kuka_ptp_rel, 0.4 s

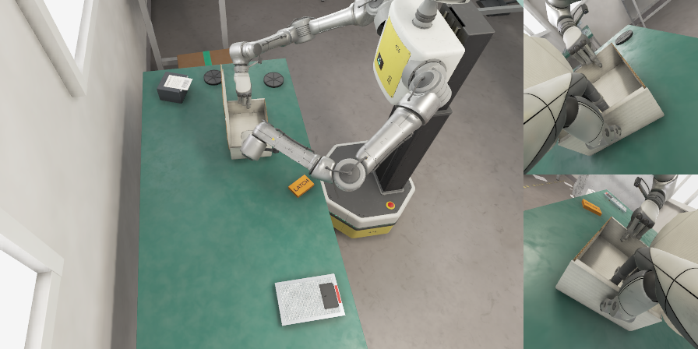R joints 42 36 -32 90 84 -74 -47, 658 -137 52, 1 12 -99, 7 99 12, 0, tips 16 37 134, 22 58 134, 7 50 67, -11 46 60. L joints 51 40 -47 85 97 -66 -52, 667 116 53, 0 -12 -99, 1 99 -12, 0, tips 17 -38 133, 18 -60 134, 7 -50 67, -11 -46 60. Torso joints 691. Base. Camera 788 1030 1296, -9 -53 -84, -99 16 1

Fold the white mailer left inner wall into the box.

R: GRIP(3.2)
R: SET_thumb({thumb_x -0.2, thumb_y -9.1, thumb_z 2.2})
R: SET_index({index_x -1.6, index_y 7.1, index_z 1.9})
R: SET_middle({middle_x 0.0, middle_y 1.9, middle_z -0.6})
L: PTP_REL {A1 0.02, A2 0.02, A3 0.05, A4 -0.01, A5 0.03, A6 -0.05, A7 -0.01}
L: GRIP(2.5)
L: SET_thumb({thumb_x -0.1, thumb_y 4.8, thumb_z 1.2})
L: SET_index({index_x -0.2, index_y -2.9, index_z 0.4})
